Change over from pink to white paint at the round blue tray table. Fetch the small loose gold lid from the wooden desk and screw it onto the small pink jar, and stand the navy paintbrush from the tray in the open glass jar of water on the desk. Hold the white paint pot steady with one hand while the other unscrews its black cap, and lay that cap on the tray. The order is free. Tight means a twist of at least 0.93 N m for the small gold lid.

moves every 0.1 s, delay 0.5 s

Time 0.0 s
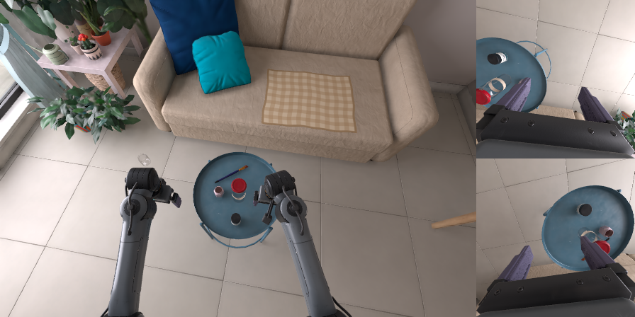C563 R526700308500600500401500517094e547646220 L430696310500600500401500516094e432650220 E510563

hold
E493498
E474491
E446482
E416471
E389462
E366454
E350449
E342446
E342446
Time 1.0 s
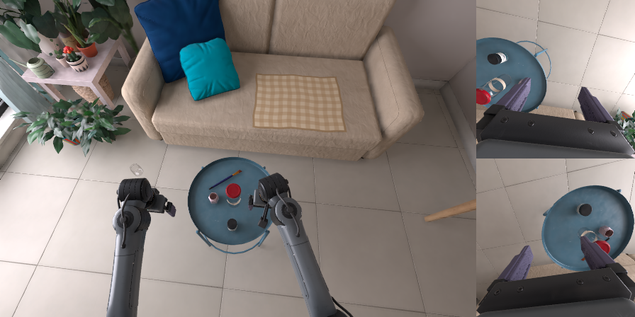C561 R519701310500600500400500507094e548647224 L424697302500600500400500507094e434650213 E504561

E350449
E366455
E388462
E417472
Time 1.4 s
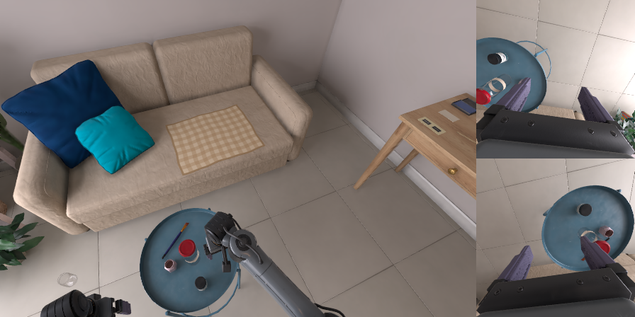C550 R478704307500600500411500454094e547650250 L400700251500600500411500454094e455653180 E473550

E449483
hold
hold
hold
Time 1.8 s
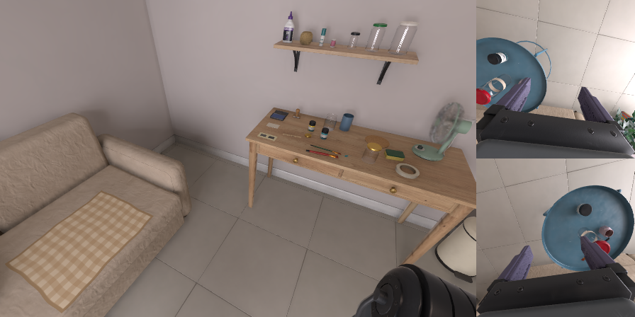C537 R436708276500600500459500409094e526654274 L410704183500600500460500408094e498657162 E434537

hold
hold
hold
E501500
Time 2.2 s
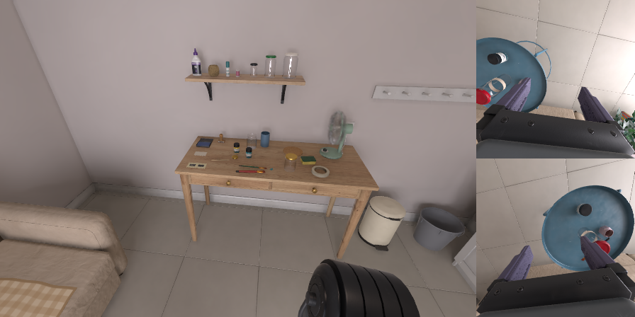C532 R425710255500600500487500401094e512656279 L427706159500600500488500401094e517659164 E417532

E509502
E527508
E552515
E580523
E606530
E628537
E646542
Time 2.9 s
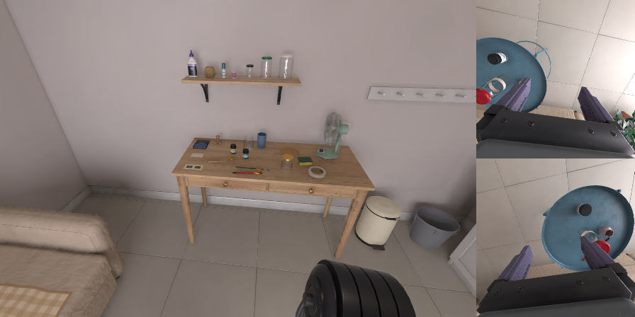C532 R425710255500600500488500401094e512656279 L427706159500600500488500401094e517659164 E417532

E660546
E667548
E668549
E664547
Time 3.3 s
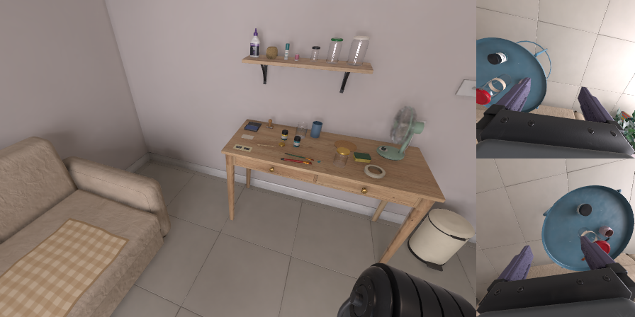C537 R436708276500600500458500409094e527654273 L410704184500600500459500409094e497657162 E435537

E654544
E639540
E618534
E593527
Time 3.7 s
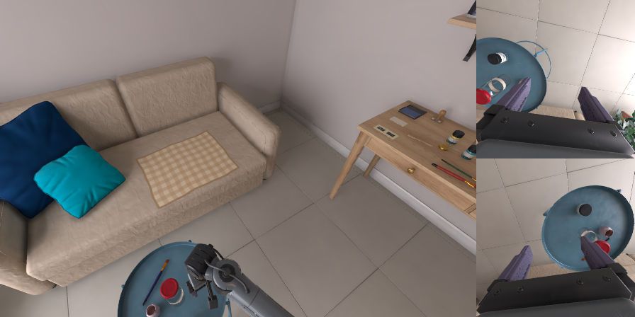C548 R479704307500600500410500456094e548650248 L400700252500600500411500455094e454654180 E474548

E565519
E537511
hold
hold
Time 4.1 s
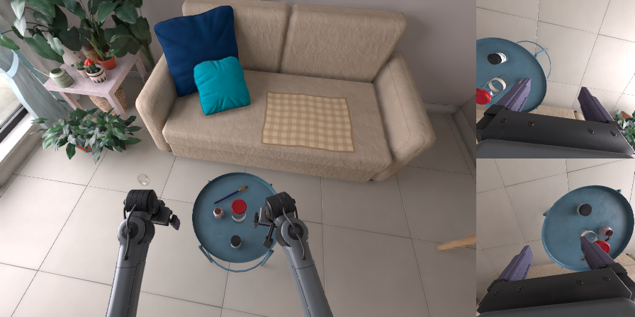C558 R526702307500600500401500516094e547648219 L430698308500600500401500516094e432651218 E509558

hold
hold
hold
hold
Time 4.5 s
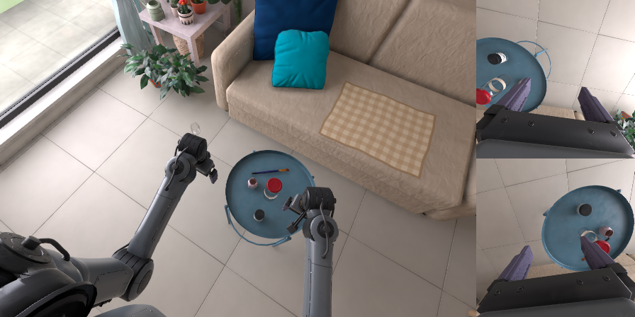C565 R552700291500600500416500555094e536646202 L465696331500600500416500555094e430649248 E533565

hold
R501498502501499499500
R503495507502498498500
R507491514504496496500
R510486521506493493500
R511480526508491491500
R512475530510489489500
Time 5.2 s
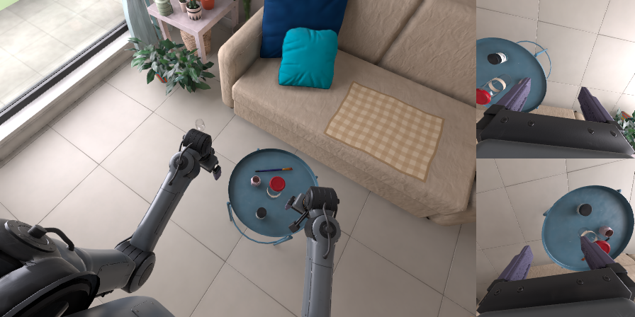C565 R553700290500600500418500557094e535646202 L467696332500600500417500556094e430649250 E534565

R511471534511486487500
R510468536512484486500
R508465537512482485500e534487511
R506465535512480485500e538483512
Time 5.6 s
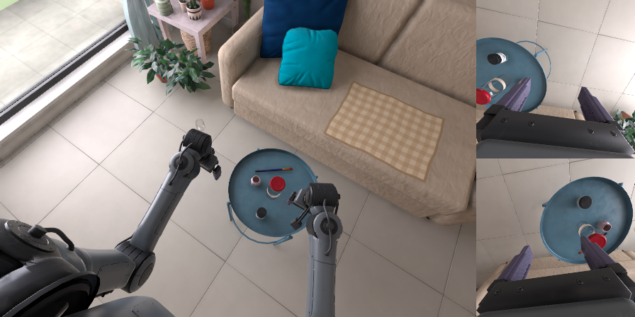C565 R556696296507600506414503551094e539645203 L467696332500600500417500556094e430649250 E534565

R504465532511478484500e539480511
R501468528509476484500e540477510
R499472522508476484500e541473509
R499476515506476485500e542469506
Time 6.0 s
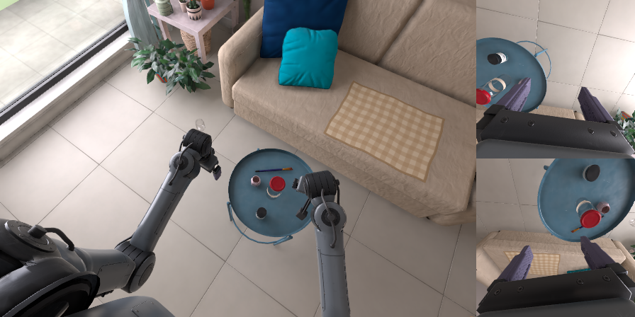C565 R561683311522594525407513533094e550642207 L467696332500600500417500556094e430649250 E534565

R499480509504475487500e541465506
R498482504502476490500e539462505
R497482499500479493500e535460504
R495481495499480496500e532457503
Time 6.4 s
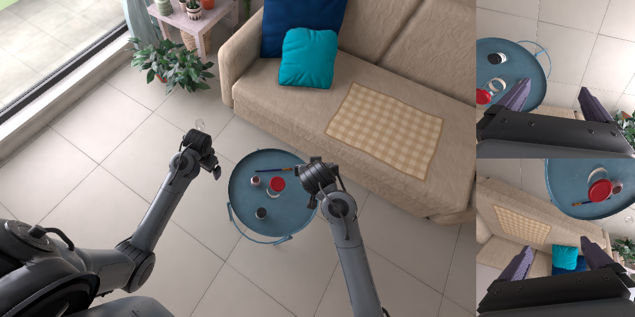C565 R562670324531583546405531509094e568633213 L467696332500600500417500556094e430649250 E534565

R494481490498482499500e530455502
R494481484496484501500e526454501
R495483478493486503500e522454499
R497485472490489504500e520453497
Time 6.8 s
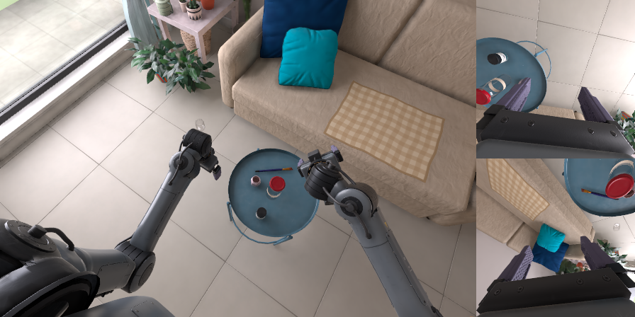C565 R562658330526571565419553475094e586617215 L467696332500600500417500556094e430649250 E534565

R501487466488492504500e517454495
R506489461487495503500e515454492
R510491457485497502500e512458490
R513491454484500502500e510460488
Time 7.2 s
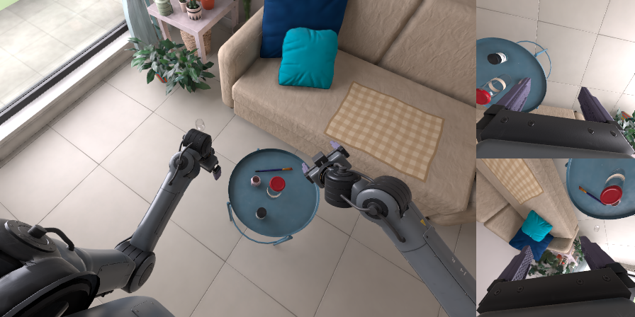C565 R560650325510572569431555453094e599598216 L467696332500600500417500556094e430649250 E534565

R516491453484502502500e508461487
R518491452483504502500e505465486
R517490453484506501500e504468485
R516490455485507501500e502472486
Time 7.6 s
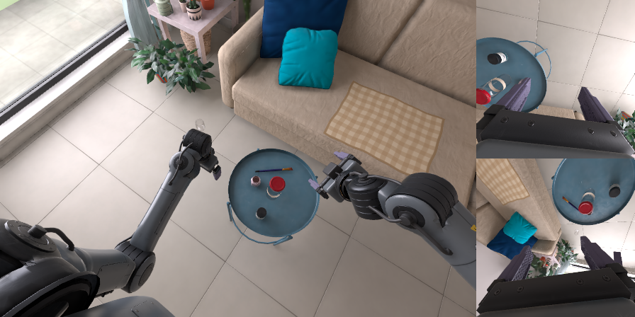C565 R560645313499581558436544437094e607577213 L467696332500600500417500556094e430649250 E534565

R514489457486508501500e501475486
R512490460487508500500e500479488
R511490464489507500500e499481488
R509491469491507500500e499485489
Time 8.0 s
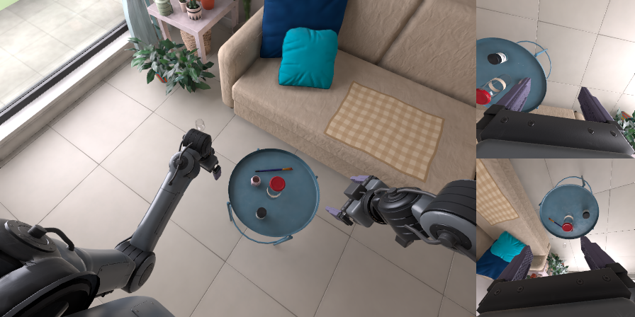C565 R568640290497594535433524430094e611561207 L467696332500600500417500556094e430649250 E534565

R507492474492507500500e500489490
R505494480493505500500e499491494
R504495485495504500500e498493497
R502496490497503500500e499495497
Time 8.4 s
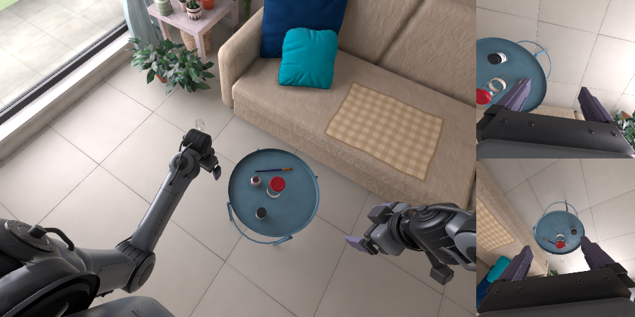C565 R574636270499599515425509435094e612550199 L467696332500600500417500556094e430649250 E534565

R501498495
R500500499499500500500
hold
hold
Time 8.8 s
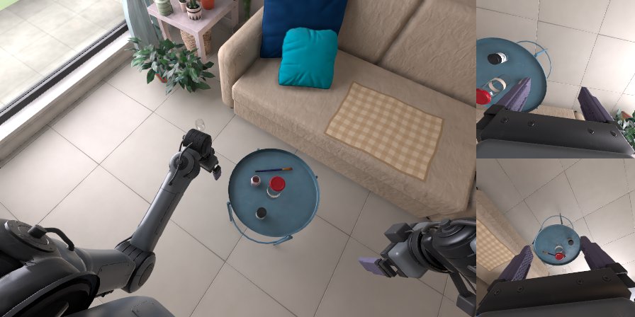C565 R578632258500600503419502442094e612544194 L467696332500600500417500556094e430649250 E534565

hold
L501500500
L503499503501503500500
L509499507503508500500
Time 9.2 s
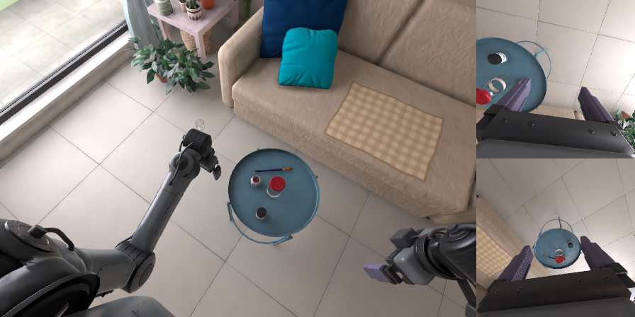C565 R578631255500600500417500444094e612543193 L467696332500600500417500556094e430649250 E534565

L516498512505513501500
L523497517507518502500
L529496520509523502500
L534496522511528502500
L538496522512533504500
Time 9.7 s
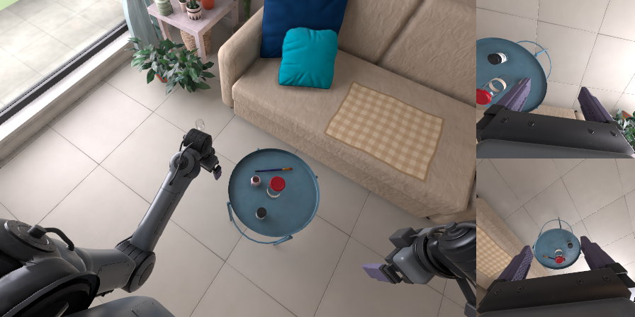C565 R578632255500600500417500444094e612543194 L468696333500600501418500558094e430649250 E534565

L540497521512537506500
L540500519512540508500
L537504516512543510500
L532508514512546511500e491487536
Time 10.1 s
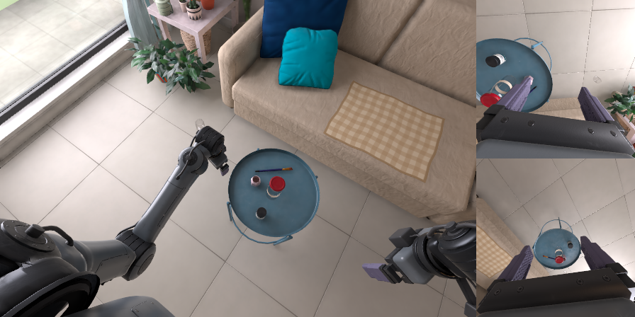C565 R578632255500600500417500444094e612543194 L477695340499599511437491577094e429649258 E534565

L527510514512549513500e491484536
L524508515512551514500e491479540
L523503517512554514500e491473544
L518500516511556514500e491469544
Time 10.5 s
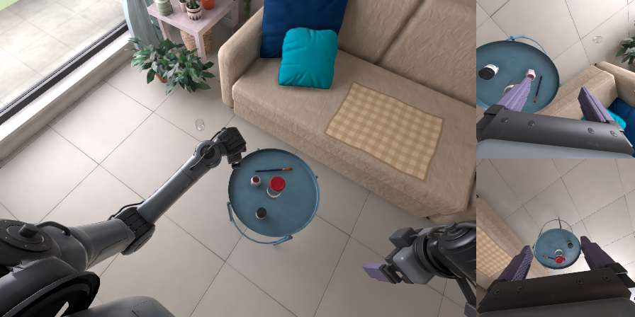C565 R578632255500600500417500444094e612543194 L493693348501596527481474594094e427646273 E534565

L506502513508556515500e490466542
L489506511504553517500e488463539
L471508512501548518500e487462535
L456508512499542518500e485461530
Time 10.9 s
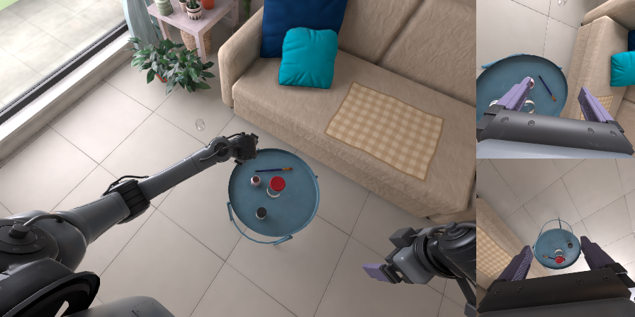C565 R578632255500600500417500444094e612543194 L506697354508590542552460575094e424638290 E534565

L445506511496537518500e484462524
L437503510493531517500e484464520
L435500508491526515500e485468516
L436496506491521513500e486472512
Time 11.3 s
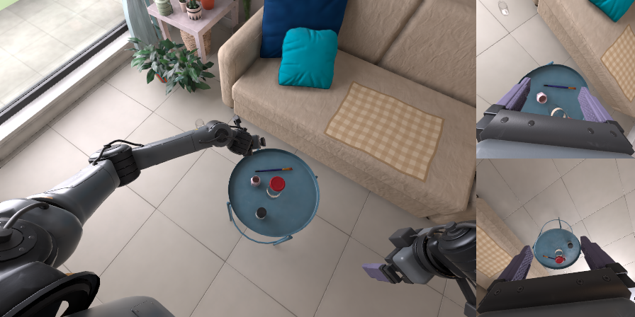C565 R578632255500600500417500444094e612543194 L510699362524588540597476494094e419623309 E534565

L441493504491516511500e487475508
L448493502491512509500e490479506
L457493500492508507500e491483504
L467493499494505505500e492488502
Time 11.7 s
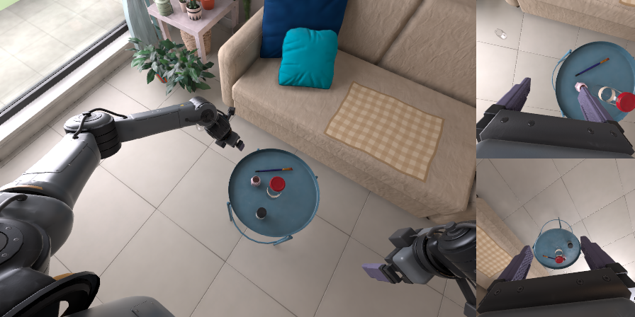C565 R578632255500600500417500444094e612543194 L487702367518596523581499441094e412607320 E534565

L479495499496504503500e495492501
L490498499
hold
L500500500
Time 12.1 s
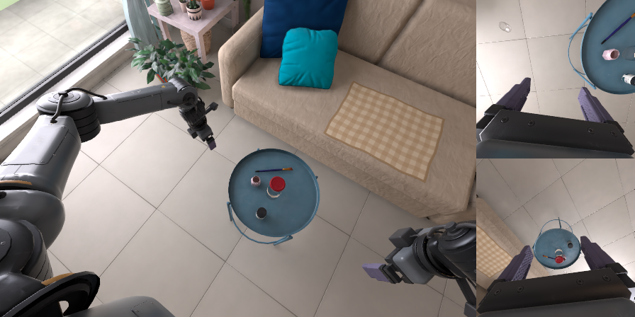C565 R578632255500600500417500444094e612543194 L460699369505600507562502422094e406595324 E534565

hold
hold
B500500498
B500500489
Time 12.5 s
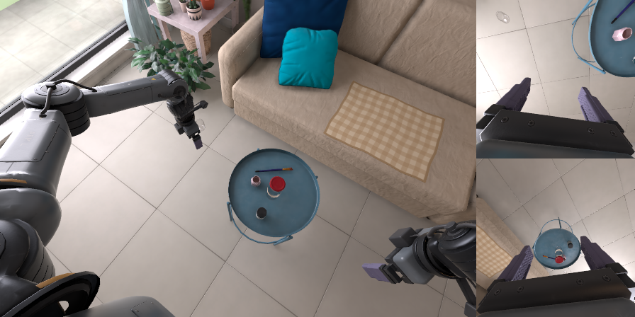C565 R578632255500600500417500444094e612543194 L450697368500600501557500418094e403591325 E534565

B500500475
B500500461
B500500450
B500500440
B500500433
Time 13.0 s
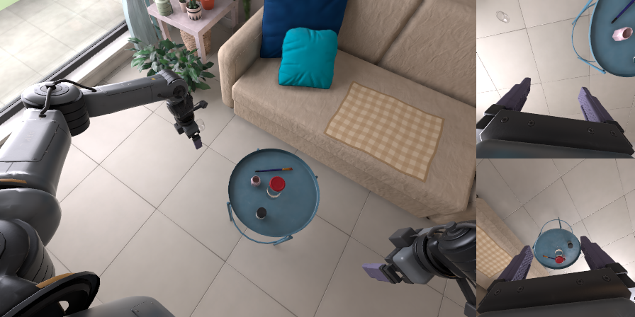C565 R578632255500600500417500444094e612543194 L450697369500600500557500418094e403591325 E534565

B499500430
B499500430
B500500432
B500500438
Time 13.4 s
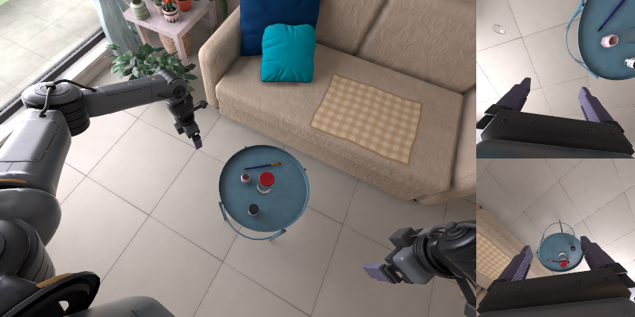C565 R578632255500600500417500444094e612543194 L450697369500600500557500418094e403591325 E534565

L500500501500500500500 B500500446
L499500499 B500500457
B500500470
B500500484
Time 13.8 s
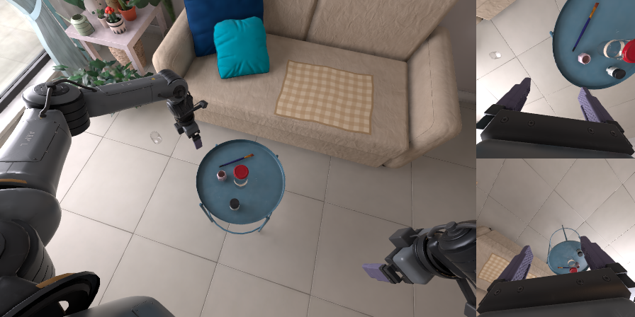C565 R578632255500600500417500444094e612543194 L450697369500600500557500418094e403591325 E534565

L499500501
hold
hold
hold
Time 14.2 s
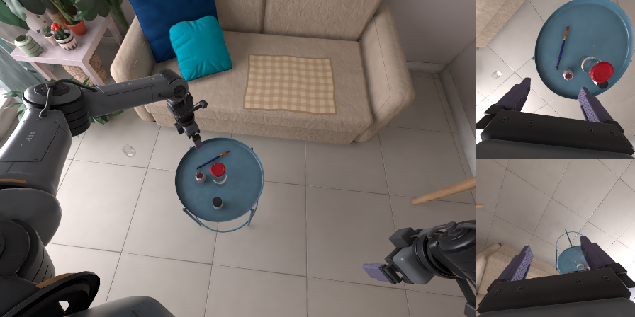C565 R578632255500600500417500444094e612543192 L450697368500600500557500418094e405592326 E534565

hold
R500501500 L500501500
R500506500e500506500 L500506500e500506500
R500512500e500513500 L500512500e500513500
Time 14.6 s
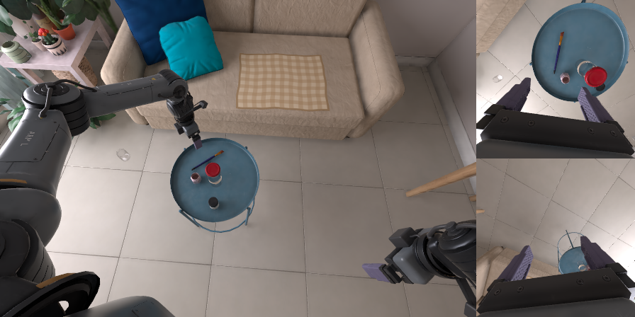C565 R578632255500600500417500444094e612543194 L450697368500600500557500418094e403592325 E534565

R500518499e500518500 L500518499e500518500
R500522500e500521500 L500522500e501520500
R500526500e500523501 L500526500e502523500
R500524500e500523501 L500524500e501523500
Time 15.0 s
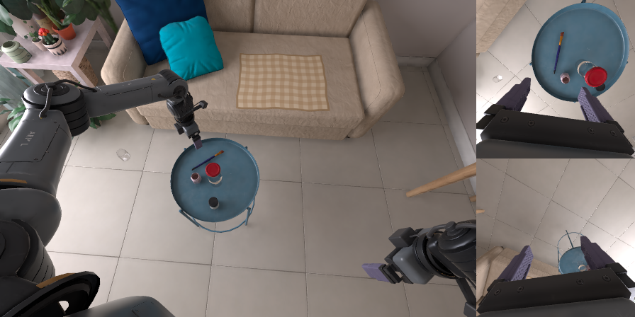C565 R578632255500600500417500444094e612543194 L450697369500600500557500418094e403591325 E534565

R500521500e500521500 L500521500e500521500
R500520500e500520500 L500519500e500520500
R500520500e500520500 L500520500e500520500
R500520500e500520500 L500521500e500520500
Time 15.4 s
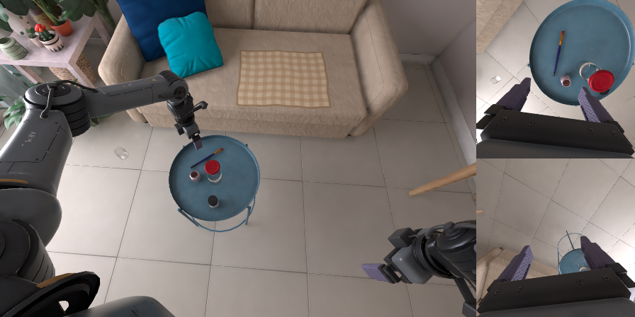C565 R578633255500600500417500444094e612542194 L450698369500600500557500418094e403591325 E534565

R500520500e500520500 L500520500e500520500
R500519500e500520500 L500519500e500520500
R500519500e500520500 L500519500e500519500
R500519500e500519500 L500519500e500519500
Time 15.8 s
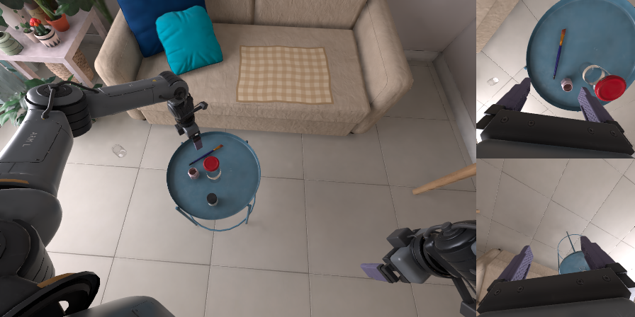C565 R578633255500600500417500444094e612543194 L450699368500600500557500418094e404591325 E534565

R500519500e500519500 L500518500e500519500
R500518500e500518500 L500518500e500519500
R500518500e500518499 L500518500e500518500
R500515500e500517499 L500515500e498516500
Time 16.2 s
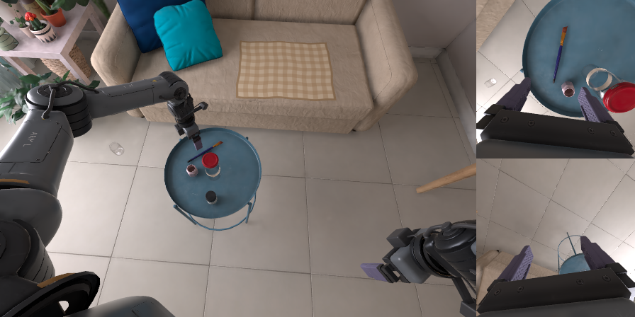C565 R578633255500600500417500444094e612543194 L450699368500600500557500418094e404591324 E534565

R500509500e499512498 L500509500e497513500
hold
R500500500
hold
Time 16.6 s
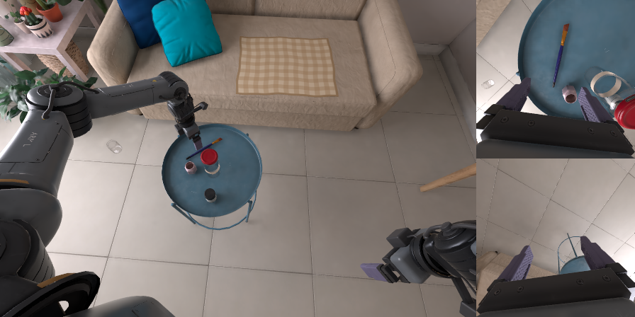C565 R578633255500600500417500444094e612543194 L450699368500600500557500418094e404592324 E534565

hold
hold
L499512499500500500460
L499524498500501500460
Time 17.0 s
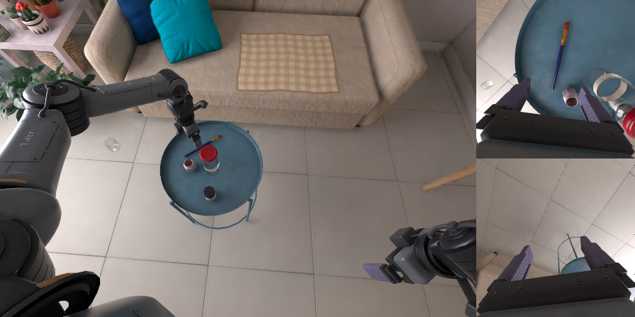C565 R578631255500600500417500444094e612543194 L450697368500600500557500418094e403592325 E534565

L499535497500501500460
L499541497500500500460
L499541498500500500462
L500537499
L499526500
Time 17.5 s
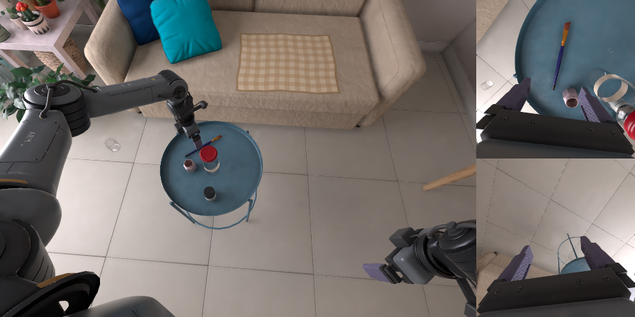C565 R578632255500600500417500444094e612543194 L450699368500600500557500418094e404593324 E534565

L500515500
L499509501
L500506500
L500506500
